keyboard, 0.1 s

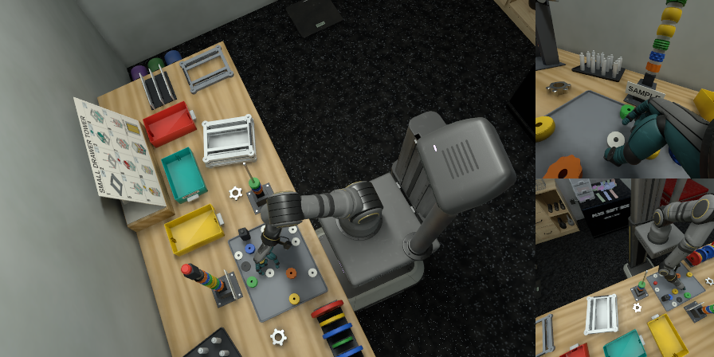R -230 1487 258, 22 84 -50, -91 0 -41, 29, tips 13 10 105, 12 68 105, 5 37 62. Base. Camera 2268, -15 92 37, 99 16 0

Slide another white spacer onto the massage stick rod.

> a2 f4 s2 x3 thumb -1 3 0 index 0 -3 0
